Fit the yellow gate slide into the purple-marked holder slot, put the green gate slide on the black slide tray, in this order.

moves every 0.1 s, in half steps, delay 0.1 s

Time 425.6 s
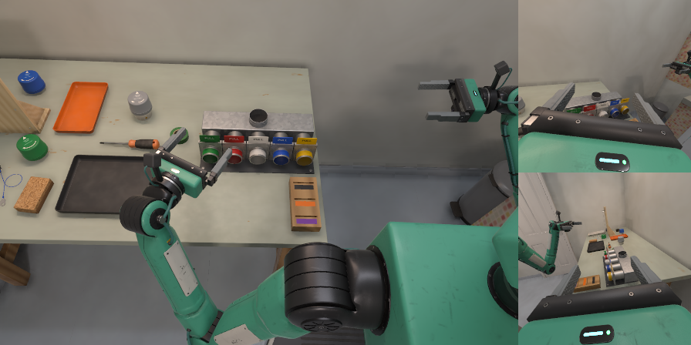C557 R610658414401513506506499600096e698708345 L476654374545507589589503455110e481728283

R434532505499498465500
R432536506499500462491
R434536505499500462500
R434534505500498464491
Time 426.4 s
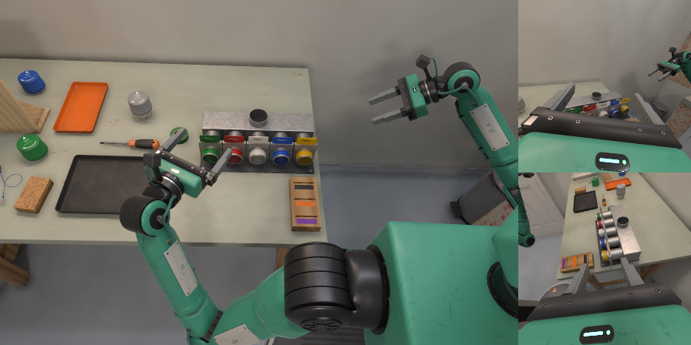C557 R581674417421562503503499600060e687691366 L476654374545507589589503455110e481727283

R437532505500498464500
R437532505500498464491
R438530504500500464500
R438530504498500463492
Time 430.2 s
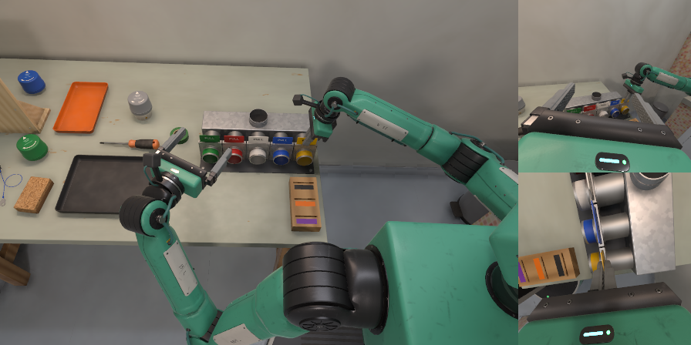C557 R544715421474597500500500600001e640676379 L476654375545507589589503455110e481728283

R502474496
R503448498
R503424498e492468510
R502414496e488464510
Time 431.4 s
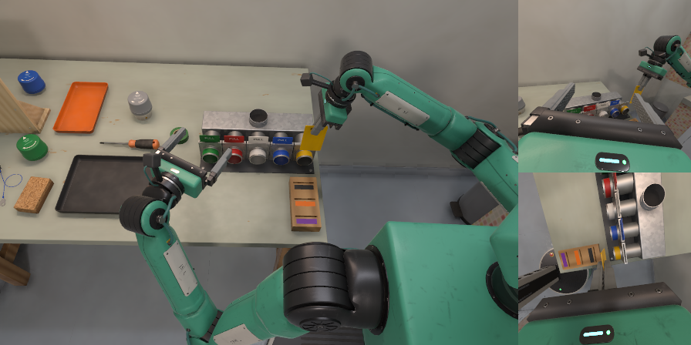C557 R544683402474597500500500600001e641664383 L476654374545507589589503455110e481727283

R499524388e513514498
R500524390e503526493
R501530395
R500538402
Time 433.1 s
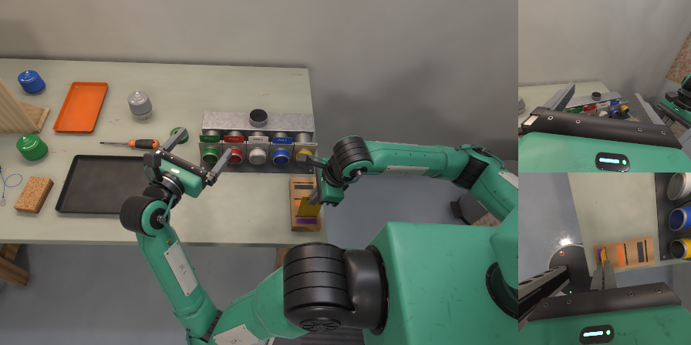C557 R543706364474597500500500600001e644680378 L476654374545507589589503455110e481728283

R502502499
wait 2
R502500499
R503504498
R503508498e501512494
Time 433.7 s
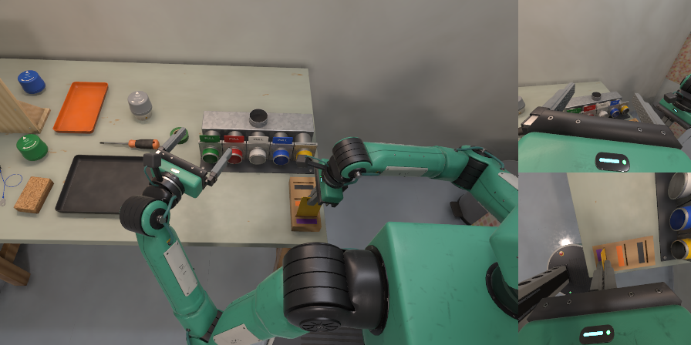C557 R543707364474597500500500600001e645680377 L476654374545507589589503455110e481728283

R502508499
R501508497
R501508497
R502508499
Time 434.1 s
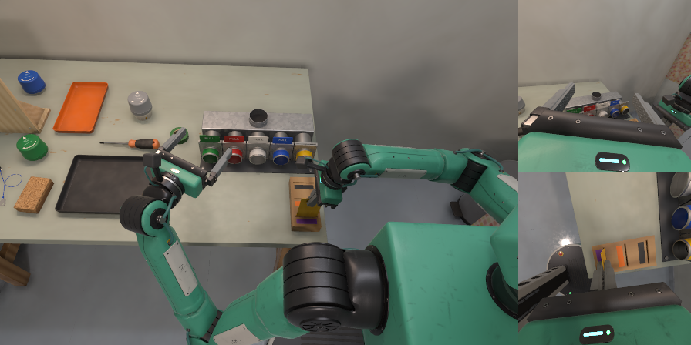C557 R543710364474597500500500600001e645682377 L476654374545507589589503455110e481728283

R503508498
R503510498
R501510497
R502508499
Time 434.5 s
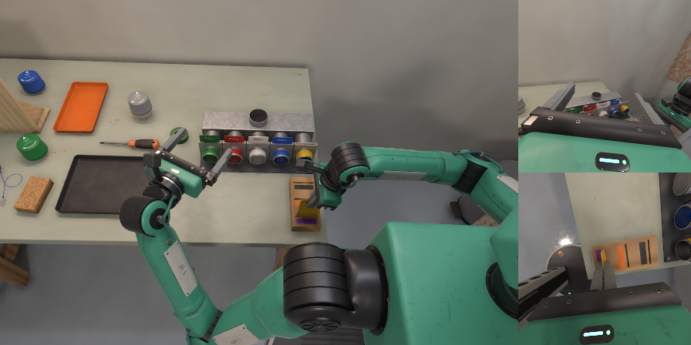C557 R543712364474597500500500600001e646683376 L476654374545507589589503455110e481728283

R502508499
R503508498
R503510498
R501508497
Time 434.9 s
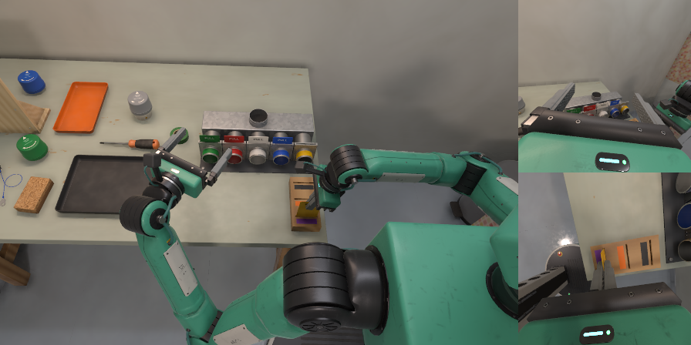C557 R543714364474597500500500600001e646684376 L476654374545507589589503455110e481728283

R501508497
R502506499
hold
R502498499
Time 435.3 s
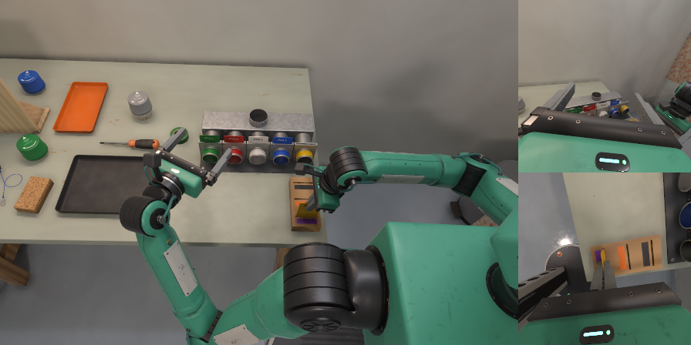C557 R543716364474597500500500600001e646685375 L476654374545507589589503455110e481727283

hold
hold
hold
hold
hold
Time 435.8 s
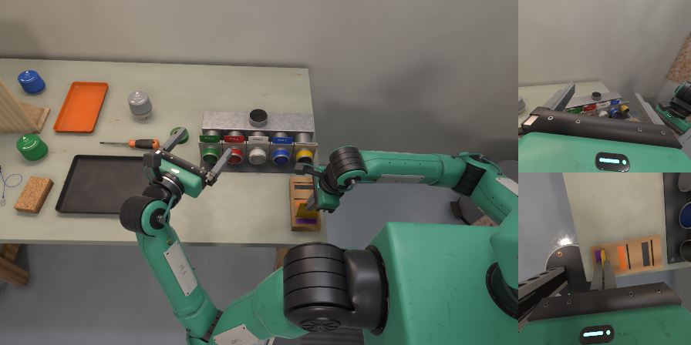C557 R543716364475597500500500600001e646685375 L476654374545507589589503455110e481728283

R503498498501500502518
hold
hold
hold
R502488499500500500508
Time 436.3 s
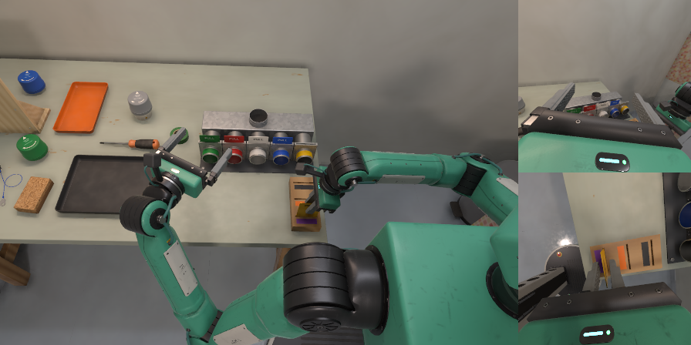C557 R543716364474597500500500600019e647685375 L476654374545507589589503455110e481728283

R501466497
R503440498500500500504
R512418500501500504500
R525410505500500512500
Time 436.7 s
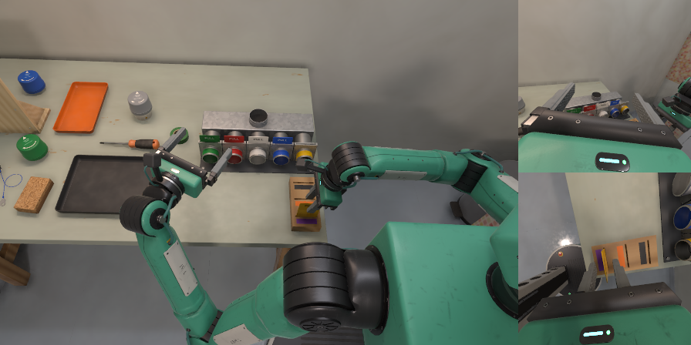C557 R543709364474597500500500600031e645682377 L476654374545507589589503455110e481728283

R547414510500500519500
R563420516500500526504e578502499
R570424516500500529500
R571424518499500532500
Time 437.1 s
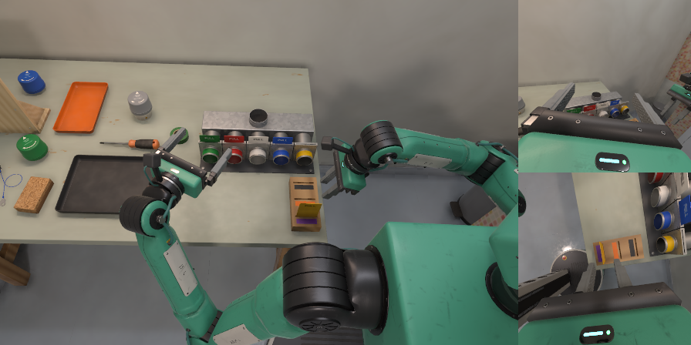C557 R551691367462592500500500600035e656678379 L476654374545507589589503455110e481728283

R570424516499500532500
R569428517500498529504
R563434516500498526500
R554444513501500523500
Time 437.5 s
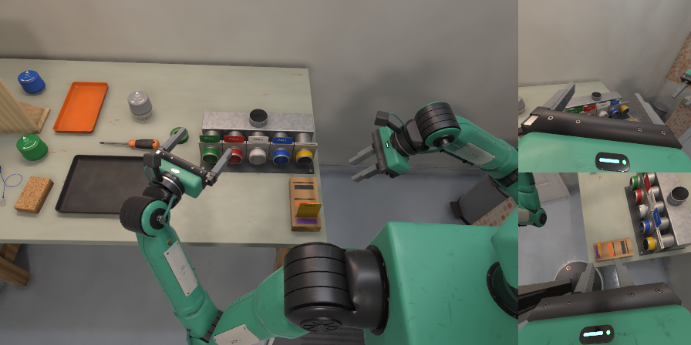C557 R566675371442581500500500600039e676680375 L476654374545507589589503455110e481727283

R538460507499500517500
R522476505499500510500
R508488502
hold
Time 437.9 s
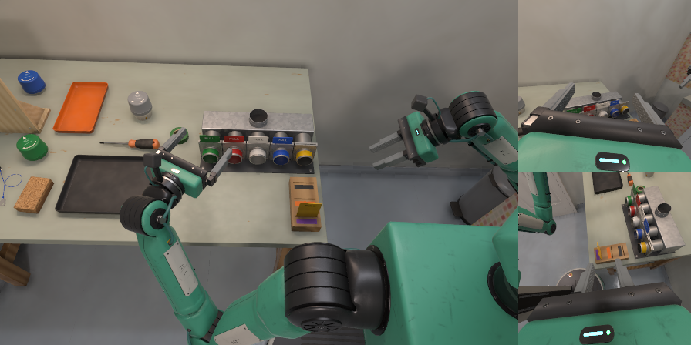C557 R575666373432573500500500600039e686681372 L476654374545507589589503455110e481727283

hold
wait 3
R503500498
hold
hold
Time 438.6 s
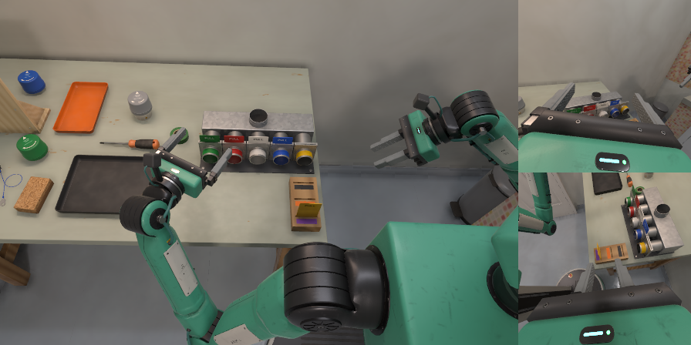C557 R575666373432573500500500600039e686681372 L476654374545507589589503455110e481727283

hold
B500502500
B499509501
B497520501
B495531502
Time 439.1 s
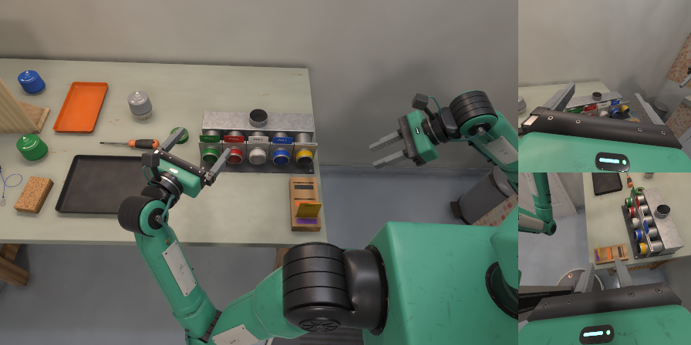C557 R573666373431573500499500600039e685681372 L475654374545507589589503455110e480727283

B493541503
R493500497 B492549504
B491557504
B490562505
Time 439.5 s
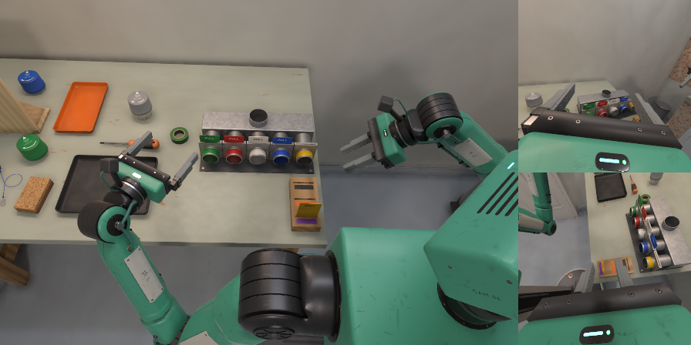C557 R553666370432573499499500600039e667681370 L454654370544507590590503456110e463727280

B490566505
B490566505
B490565505
B490563505
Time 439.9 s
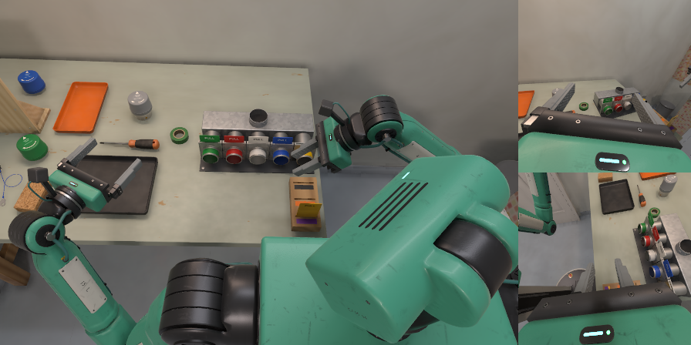C557 R523666366432573498497500600039e638681368 L424654365543507590590502457110e435727274

B491559504
B492553503
B493545503
B494535503
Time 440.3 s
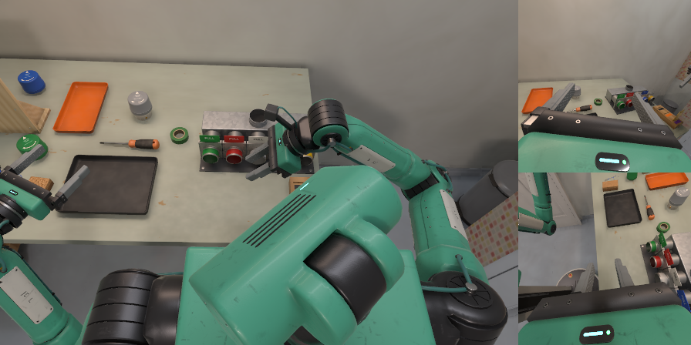C557 R498666362432573497496500600039e612681365 L399654360542507591591502458110e410727269

B496524502
B498513501
R506498498
hold
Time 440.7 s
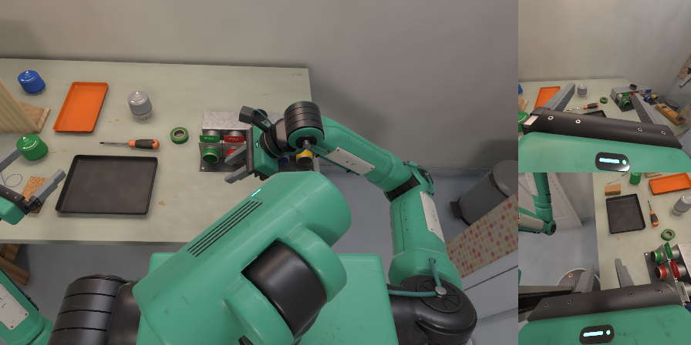C557 R488666361432573497495500600039e601681363 L390654358541507591591503458110e399727267

hold
hold
hold
hold
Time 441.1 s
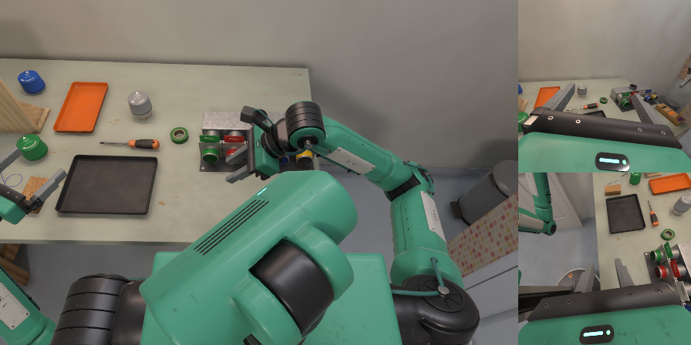C557 R489666361432573497495500600039e600681364 L390654358541507591591503458110e399727267

hold
hold
L519506511498506504495
L540516529494514509487
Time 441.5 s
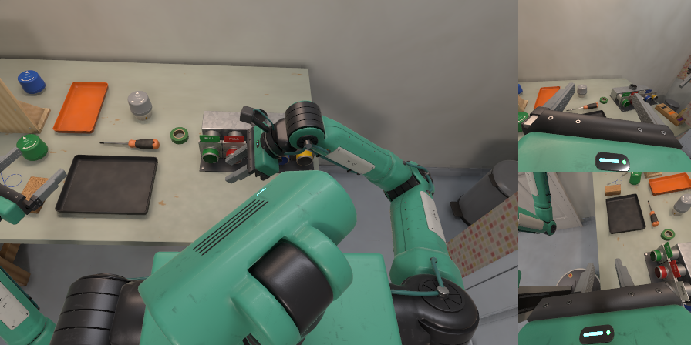C557 R489666361432573497495500600039e600681364 L390654358542507591591503458110e399727267

L561524546492524513500
L577530555489530517491
L584534560488532518500
L584536560488532518491
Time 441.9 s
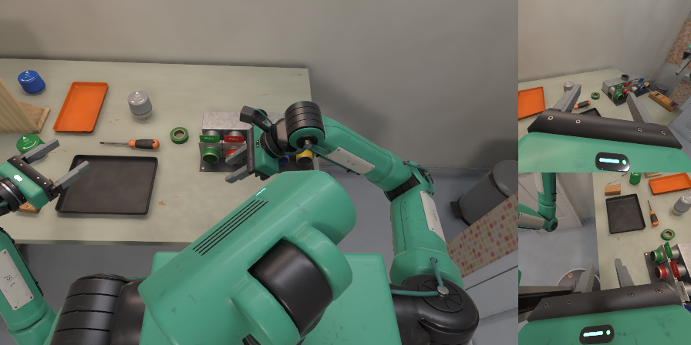C557 R489666361432573497495500600039e600681364 L404660369556518581581508442088e394725270

L583536561488532518500
L583534561486532519491e459468569
L581534559487532520500
L581534559489532519491
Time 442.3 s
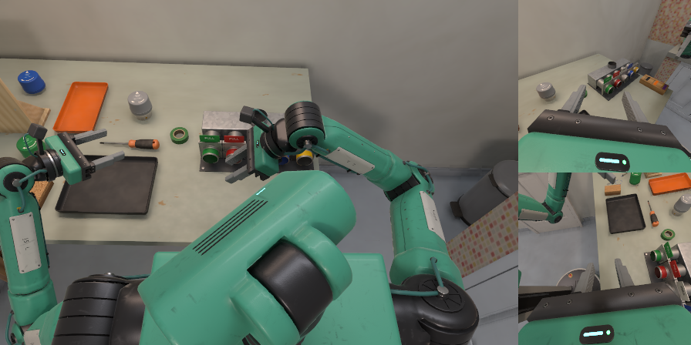C557 R489666361432573497495500600039e600681364 L421668382570533563564511424070e385719282

L581534559488532518500
L581534559488532518491e494466601
L579534559489532519500e511470608
L579534559489532519491e524472611
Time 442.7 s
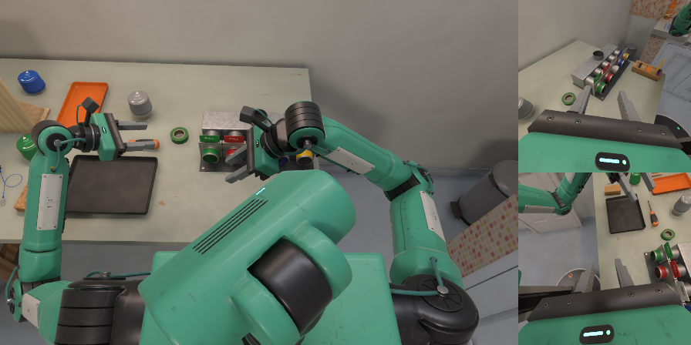C557 R489666361432573497495500600039e600681364 L438677396577548542542511410052e380711301

L579532559488532518500e536472610
L579532559488530518492e546470611
L576536558488530518500e554472601
L572544556489528517496e559474590
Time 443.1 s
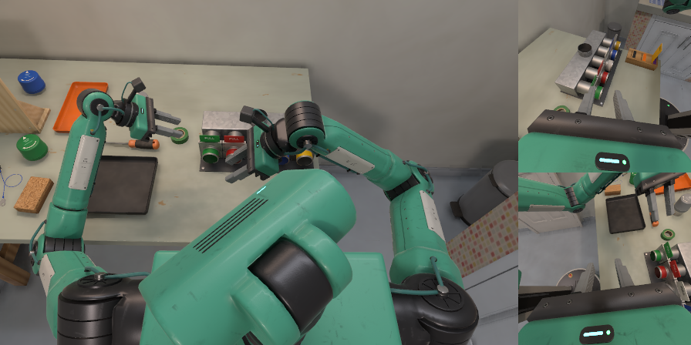C557 R489666361432573497495500600039e600681364 L454685409577561518519506402035e387705323

L562552548493522514500e556482571
L551554538495518510500
L536544526497512507500
L523532516498506504500
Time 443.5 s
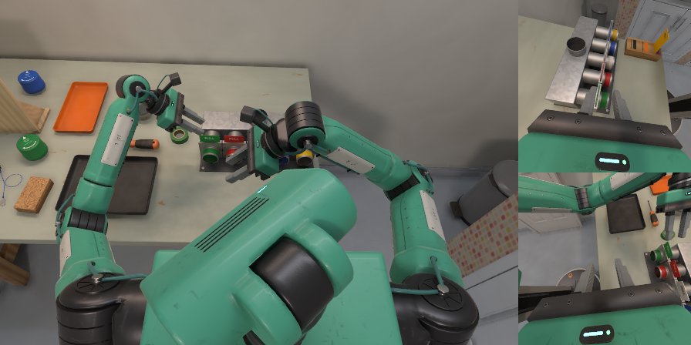C557 R489666361432573497495500600039e600681364 L466696419573569502502501400031e398701338

L510516505
L504504499
hold
hold
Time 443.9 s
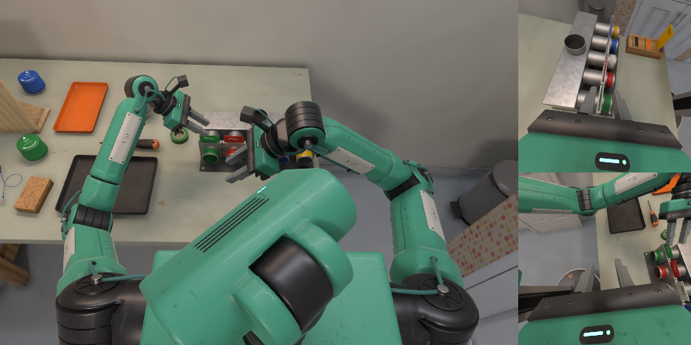C557 R489666361432573497495500600039e600681364 L468699420572569500501500400031e401701341

hold
hold
L501496497
hold
L501496497
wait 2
L509514499501502502494
R501498497 L516530502501502502487
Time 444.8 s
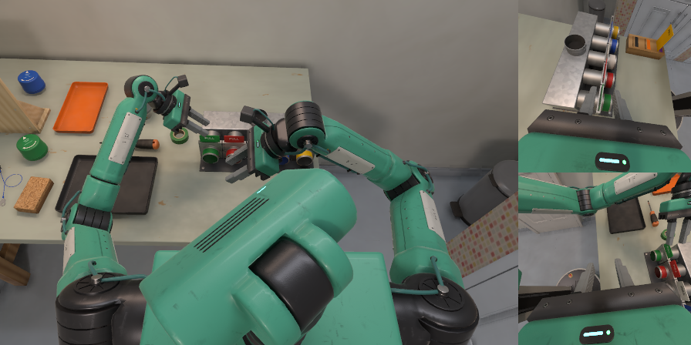C557 R489666361432573497495500600039e600681364 L468699420572569501501500400031e401701341

L516542502
L508542502500500500496
L504538499
L502528499
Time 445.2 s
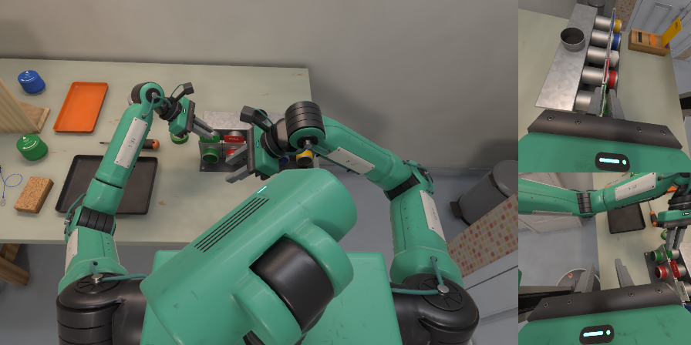C557 R489666361432573497495500600039e600681364 L471707421572570500500500400014e402703339

L501514497
hold
hold
L501498497500500500486
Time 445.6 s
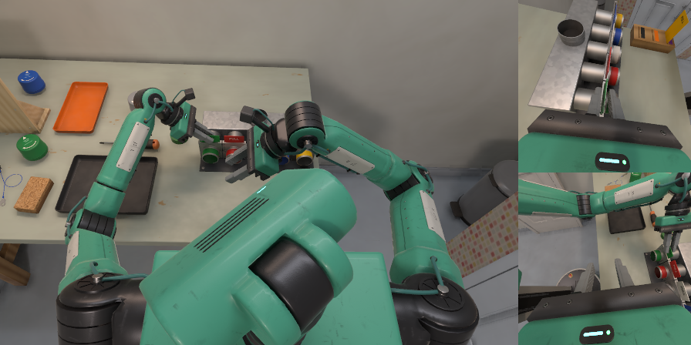C557 R489666361432573497495500600039e600681364 L471711421572570500500500400014e402705338

hold
hold
hold
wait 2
L502474499e509496511
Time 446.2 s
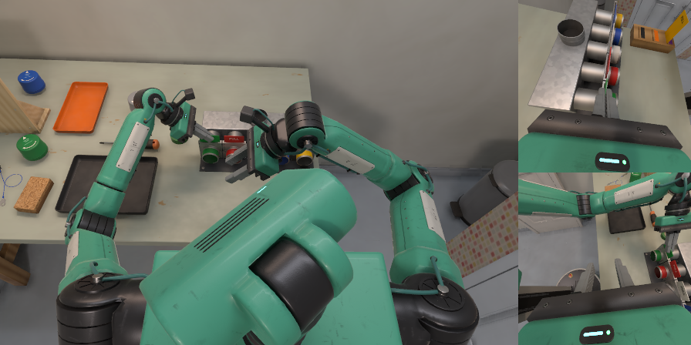C557 R489666361432573497495500600039e600681364 L471711421572570500500500400001e402705338

L502448499
L503424498
L501414497
L501406497
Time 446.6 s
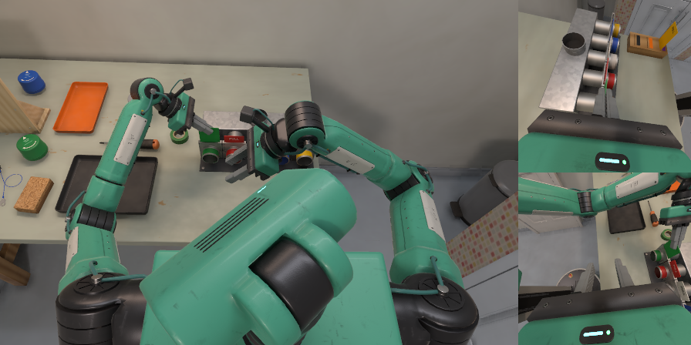C557 R489666361432573497495500600039e600681364 L471700421571570500500500400001e403702341

L498408497
L483414492495494496500e497472521
L467428486487486492500e474474505
L450462478481480489500e451482480
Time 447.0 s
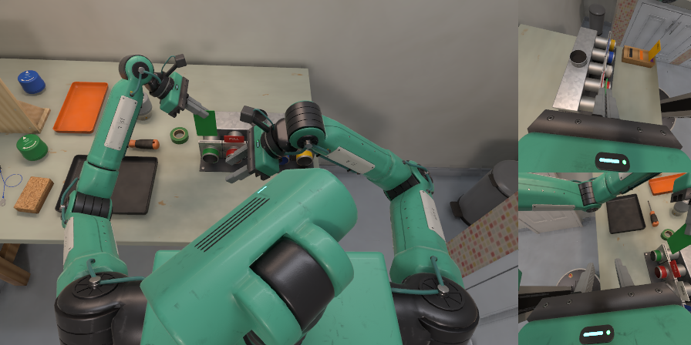C557 R489666361432573497495500600039e600681364 L468682420573569500503497400001e401695346

L437494477478478488500e445500459
L431514475477476486500e455518448
L433520474476474485500
L433520474474474486500
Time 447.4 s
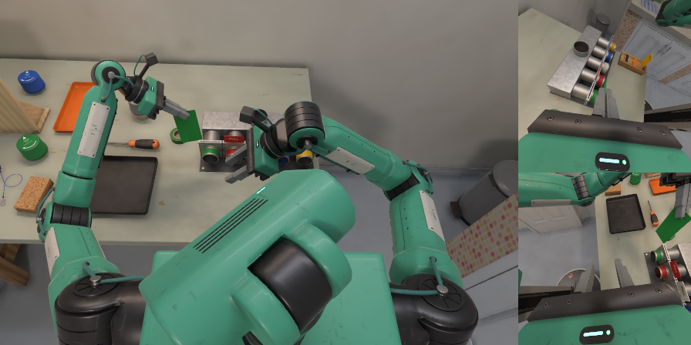C557 R488666361432573497495500600039e600681364 L455681415579562503519480404001e391694339

L433522474474476486500
L433520474477476486500
L433520474477474486500
L433520474475474488500
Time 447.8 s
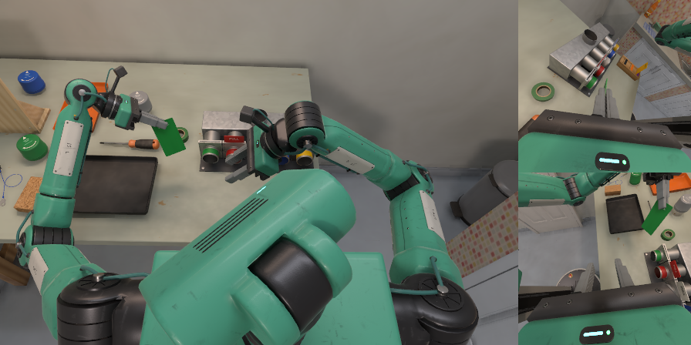C557 R488666361432573497495500600039e600681364 L440686410584554508533460414001e382698326

L433520477474476486500e478512448
L433520477476476485500
L434522476477476486500
L433522474475474488500
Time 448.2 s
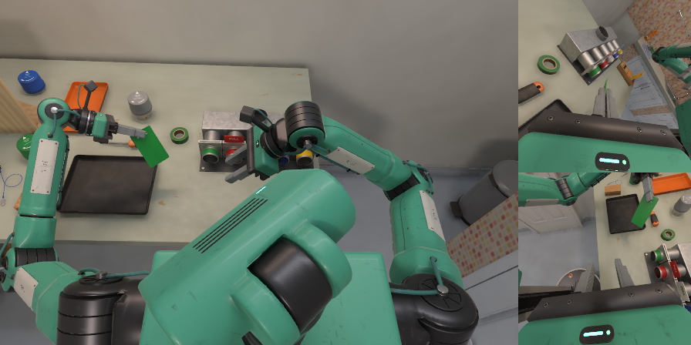C557 R489666361432573497495500600039e600681364 L425691406587547514542442431001e376701313

L431522475475474488500
L431526475477476486500
L433534477477476486500e491508453
L435550478477476486500
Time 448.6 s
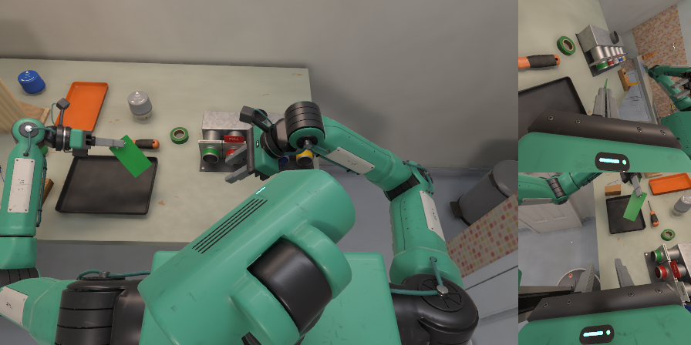C557 R488666361432573497495500600039e600681364 L410696401588541523547427451001e371701300

L441566479478478488500
L452574481483484492500
L464574485488488493500
L477558491492492495500
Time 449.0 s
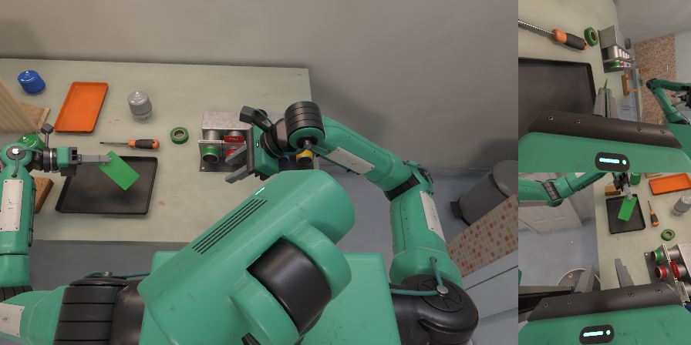C557 R488666361432573497495500600039e600681364 L398711397588538530546417469001e370703291

L487538494494496499500
L495516496497498499500
hold
hold
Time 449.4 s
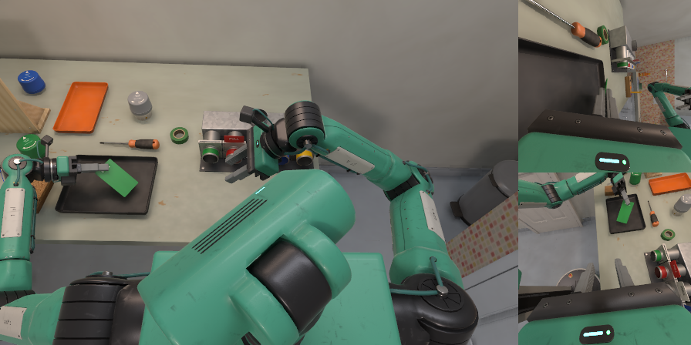C557 R488666361432573497495500600039e600681364 L395718396587537532546415473001e371705289

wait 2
L502498499
L501502497
L502506496
L503508498
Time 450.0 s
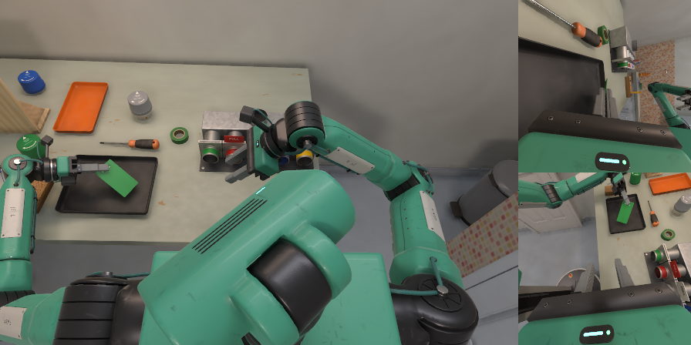C557 R488666361432573497495500600039e600681364 L395719396587537532546415474001e371705289

L502508499
L502508499
L502508496501500502500
L502508496
